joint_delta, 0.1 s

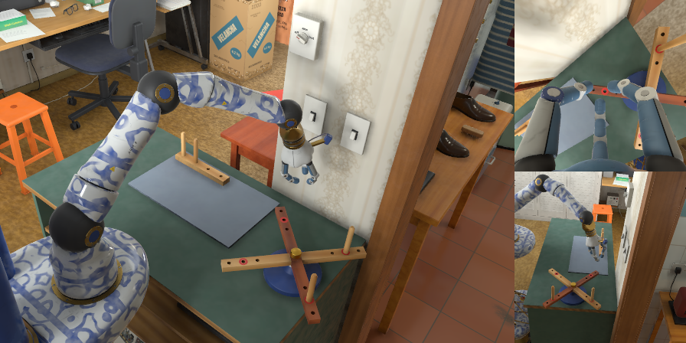R joints -4 43 -39 79 37 48 115, 653 -212 240, 34 -11 -93, -88 -39 -28, 26, tips 0 -21 146, 18 11 146, -19 10 147. Torso joints 579. Base. Camera -347 -728 1114, 65 44 -61, 61 -79 8

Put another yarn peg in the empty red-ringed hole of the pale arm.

R446483508528486488507500t500500500i501500500m500500500
